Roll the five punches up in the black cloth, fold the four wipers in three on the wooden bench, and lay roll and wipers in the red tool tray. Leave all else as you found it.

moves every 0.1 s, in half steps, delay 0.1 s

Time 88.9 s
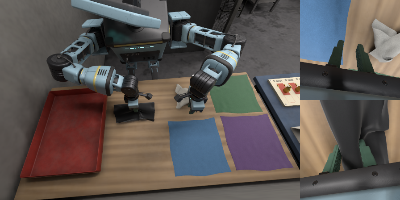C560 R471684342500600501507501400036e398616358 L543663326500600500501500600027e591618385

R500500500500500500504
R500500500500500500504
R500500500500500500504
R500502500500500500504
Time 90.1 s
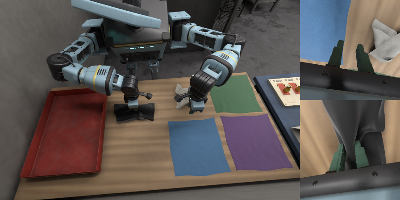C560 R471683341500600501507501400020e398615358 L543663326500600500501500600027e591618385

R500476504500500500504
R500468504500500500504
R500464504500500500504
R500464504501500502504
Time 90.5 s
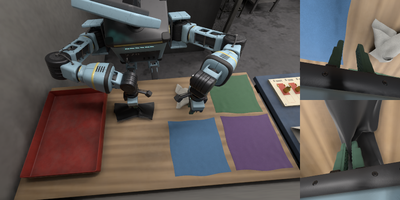C560 R471678342500600500507500400009e397613359 L543663326500600500501500600027e591618385

R500464504500500500504
R501464504
R500468504
R500472504
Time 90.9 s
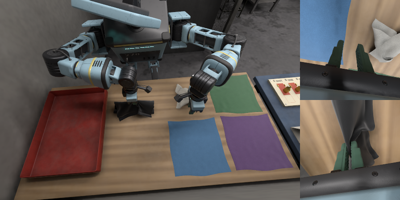C560 R471670343500600501507501400007e396610360 L543663326500600500501500600027e591618385

R499478503
R501484502
hold
R500496500
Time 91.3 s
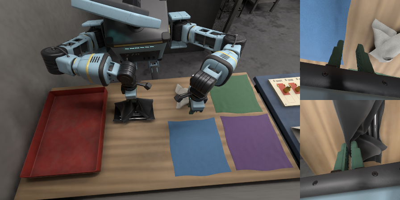C560 R471665344500600501507501400007e396607361 L543663326500600500501500600027e591618385

R500498500
hold
hold
hold
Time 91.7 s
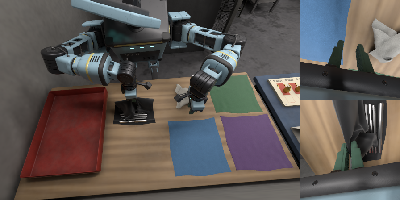C560 R471665344500600501507501400007e396607361 L543663326500600500501500600027e591618385

hold
hold
hold
hold
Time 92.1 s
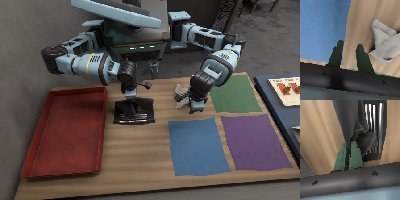C560 R471665344500600501507501400007e396607361 L543663326500600500501500600027e591618385

R500500500
hold
hold
hold
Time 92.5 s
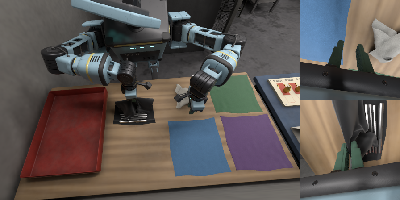C560 R471665344500600501507501400007e396607361 L543663326500600500501500600027e591618385

hold
hold
hold
hold
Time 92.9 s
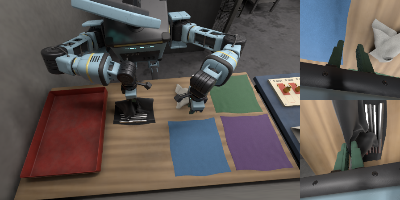C560 R471665344500600501507501400007e396607361 L543663326500600500501500600027e591618385

hold
hold
hold
hold
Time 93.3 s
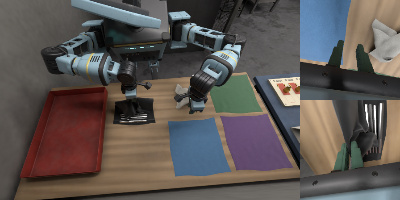C560 R471665344500600501507501400007e396607361 L543663326500600500501500600027e591618385

R498504507496500500500
R499510513489500500500e492486507
R498514518482500498500
R498518522478500498500
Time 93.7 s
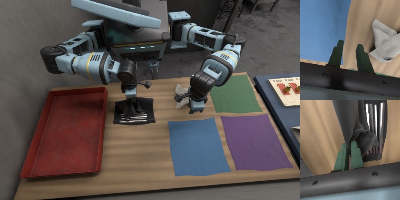C560 R471666345500600497507497400007e396606362 L543663326500600500501500600027e591618385

R497522527476500498500
R497526527476500498500
R497528527476500498500
R496530525478500498500
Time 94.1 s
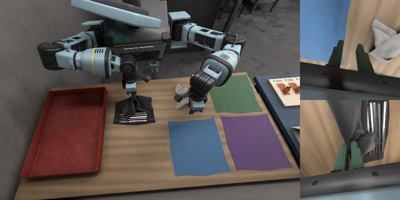C560 R470671351502598479507479403007e394603363 L543663326500600500501500600027e591618385

R498532522480500499500
R499536520480500499500
R499534515482498498500
R500530511485500499500e521502494
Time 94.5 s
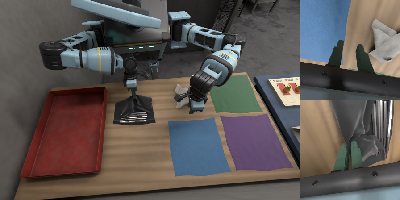C560 R470678356503593463507463407007e397603363 L543663326500600500501500600027e591618385

R499522509489500500500e522500496
R500516506492500501500
R500510504496500500500
hold
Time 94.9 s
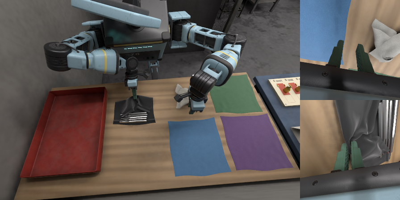C560 R470683357503589454507454411007e401604362 L543662326500600500501500600027e591618385

R500500500
hold
hold
hold
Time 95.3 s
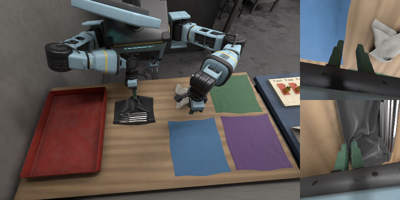C560 R470684358504589454506454412007e401604361 L543663326500600500501500600027e591618385

R500500500500500500513
hold
hold
hold
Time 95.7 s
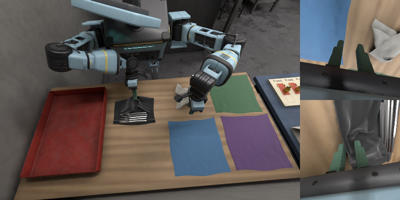C560 R470684358504589454506454412020e401604361 L543663326500600500501500600027e591618385

hold
hold
R498486505507500502500 L483502506500504500497
R495472510516500503500 L464506511500508500500
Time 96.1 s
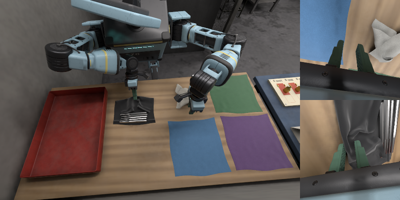C560 R470684358504589454506454412020e401604361 L543663326500600500501500600027e591618385

R488464507520496503500 L446508516500510500500
R482460498525492504500 L437510519500512500500
R479464491527490505500 L431510521500514500500e472490483
R477468485526486507500 L430510524500514500500e470492481
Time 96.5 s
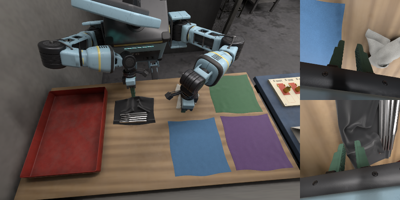C560 R467677359502595468510468406020e394602364 L532664329500600500509500600024e588618382

R474470482525484506500 L429510522500512500500e466498478
R470472477525484504500 L431514521501512502500e464500477
R458478467521484505500 L430516519501514502500
R447484455517484505500 L430518517500514500500
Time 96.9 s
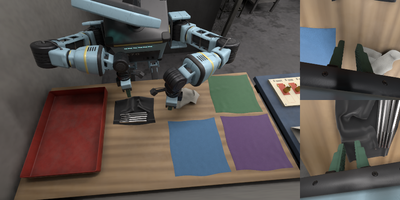C560 R462670355501599487522487403020e385604366 L517667334500600500518500598024e580617377

R441490449511484502500 L432518517500514500500
R436496449507484502500e459514515 L433518516500514500500
R442498451505486502500 L439518514500512500500
R451498459505488502500 L447514513500510500500
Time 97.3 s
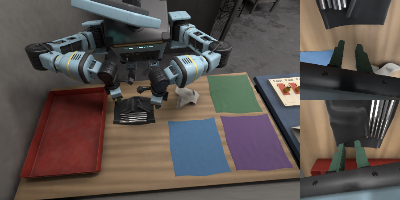C560 R449667345500600497534497406020e376608368 L502671338500600500529500596024e571618372

R462500467504490500500 L459512511500508500500
R472498476503494501500 L470508507500506500500
R484498487 L484504504
R497500497500500500500
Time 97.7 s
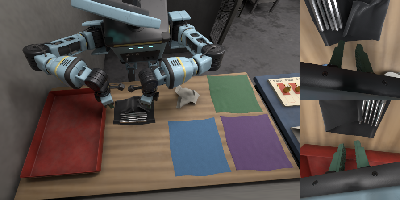C560 R440667337500600501541501409020e371611370 L492673340501600500535500594024e563619369

hold
hold
R499500498500502500500 L499504498501492502500
R497500497500506500500 L500510496501484502500
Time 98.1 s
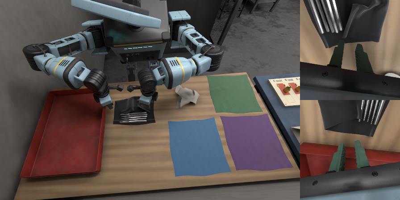C560 R440667337500600501541501409020e371611370 L492674340501600500535500594024e563619369

R495500498500512500500 L501514491500476500500
R493500498500514500500 L499516492500472500500
R493500498500514500500 L499518492500470500500
R492500496500514500500 L501520491500468500500
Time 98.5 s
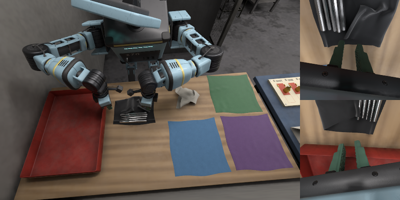C560 R439667336500600501534501406020e370611371 L492676339500600500519500598024e563620369

R492500496500514500500 L499526492500472500500
R492500496500514500500 L499532492500476500500
R493500498500514500500 L500534496500486500500
R495500498500512500500 L500532500e499510496
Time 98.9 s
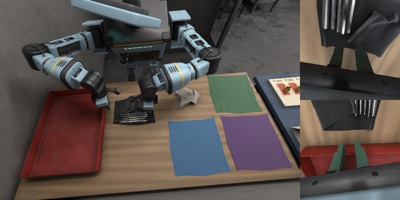C560 R437667336500600501524501403020e369611371 L492682337500600500498500600024e562623368

R497500499500508500500 L500526500e499502498
R497500499500506500500 L500518500e497504499
L498508501e502508499
Re503492501 L500504500e500504500
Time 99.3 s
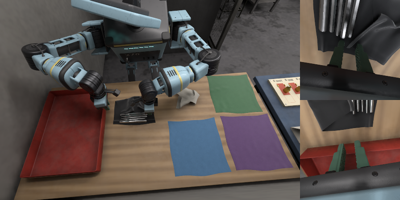C560 R436667335500600501516501401020e369611372 L492688337500600500496500600024e562625368

hold
hold
hold
hold
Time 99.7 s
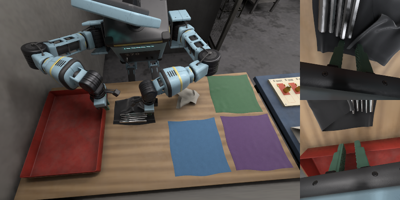C560 R436667335500600501516501401020e369610372 L492688337500600500496500600024e562625368

L498498501500500500497
hold
L500500500500500500497
L500500500500500500497
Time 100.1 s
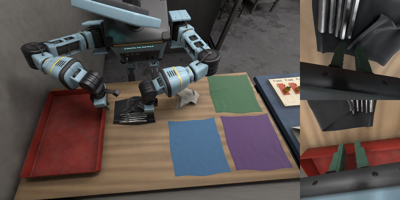C560 R436667335500600501516501401020e369610372 L492688337500600500496500600021e562625367

hold
L500500500500500500497
hold
L500500500500500500497
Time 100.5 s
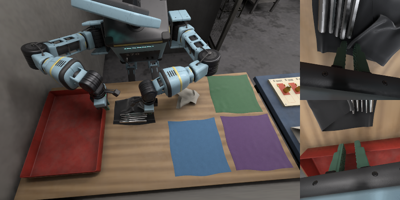C560 R436667335500600501516501401020e369610372 L492688337500600500496500600015e562625368

hold
L500500500500500500497
hold
L500500500500500500497
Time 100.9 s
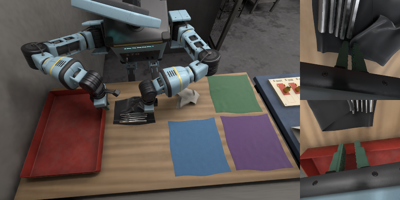C560 R436667335500600501516501401020e369610372 L492688337500600500496500600009e562625368

hold
L500502500500500500497
hold
hold
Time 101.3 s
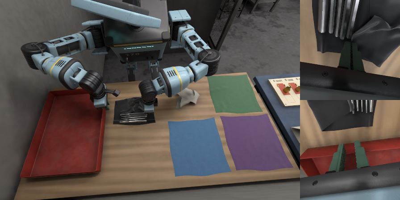C560 R436667335500600501516501401020e369610372 L492688337500600500496500600002e562625368

L502500499500500500506
hold
L500502500
hold
hold
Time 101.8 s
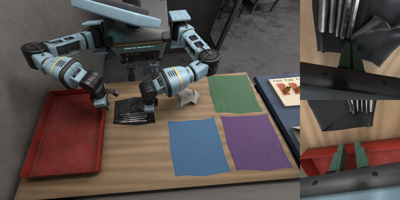C560 R436667335500600501516501401020e369610372 L492688337500600500496500600002e562625368

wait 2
R508508497500502500508 L503488501500500500505
R515516494500504500500 L507476506
R525524493500504500500 L512466515500498500500
R531528493500506500500 L515462524
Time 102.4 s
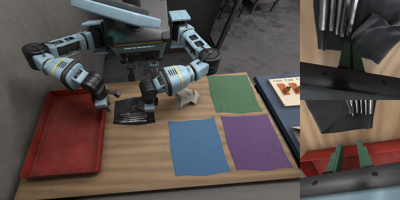C560 R438669335500600501515501401028e370611371 L492685337500600500496500600002e563624368

R534528494500506500500 L518462532500498500500
R537526495498506501500 L519468535500498500500
R539524501498506501500 L521470539500496500500
R540520504500506500500 L521472539
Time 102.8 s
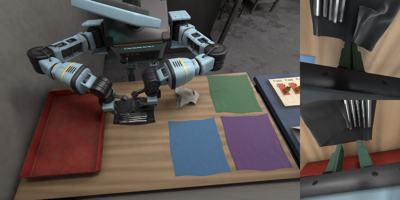C560 R445675333500600501510501401028e376613366 L496678344500600499495501600002e568619371

R531514503 L517478530502498499500
R520508503 L511486517502498499500
R509504501 L503494509
L501498502
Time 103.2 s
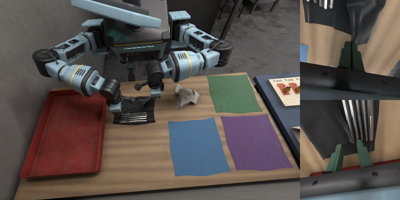C560 R452678334500600501508501400028e382614363 L500673350500600500493500600002e573617373

R500500500
hold
R500502500
R500512500
R501524502
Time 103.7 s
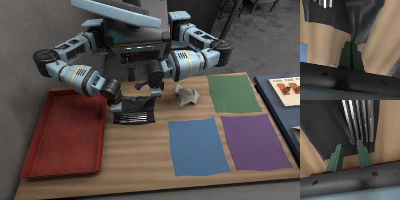C560 R452678334500600501508501400028e382614363 L500672351500600500493500600002e573617374

R501530504e503508497
R501532504e505508496
R501520502
R500508500
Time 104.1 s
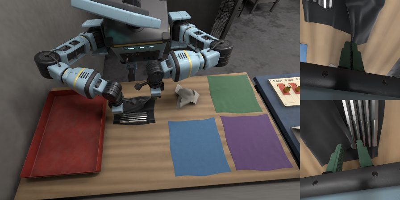C560 R452684334500600501508501400028e383616362 L500673351500600500493500600002e573617373

hold
hold
R500500500500502500495
hold
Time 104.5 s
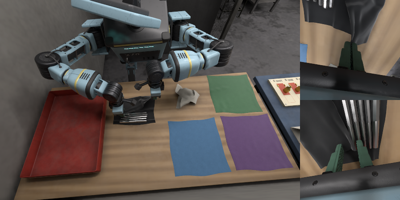C560 R452685334500600501508501400028e383616362 L500673351500600500493500600002e573617374

R500500500500500500495
hold
R500500500500500500495
hold
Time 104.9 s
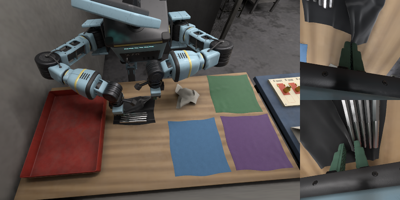C560 R452685334500600501507501400018e383616362 L500673351500600500493500600002e573617374

R500500500500500500496
hold
R500500500500500500497
hold
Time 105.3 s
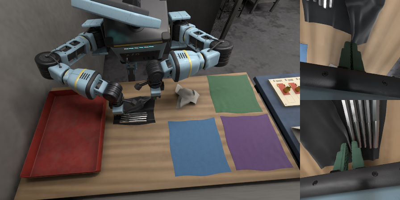C560 R452685334500600501507501400009e383616362 L500673351500600500493500600002e573617374

R500500500500500500497
hold
hold
R500500500500500500505
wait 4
R494488502 L498498501
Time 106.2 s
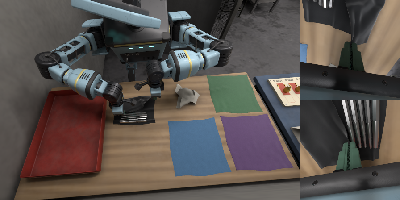C560 R452685334500600501507501400002e383616362 L500673351500600500493500600002e573617374

R488476507 L496496501
R481466513 L495494504
R478460521 L496494506
R478460527 L495494508
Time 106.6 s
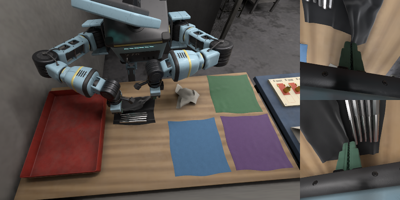C560 R450681336500600501507501400002e380614364 L499672351500600500493500600002e573616373

R479464535 L495494510
R480468539 L497494510
R481472541 L496496508
R484480532e481486518 L496496506
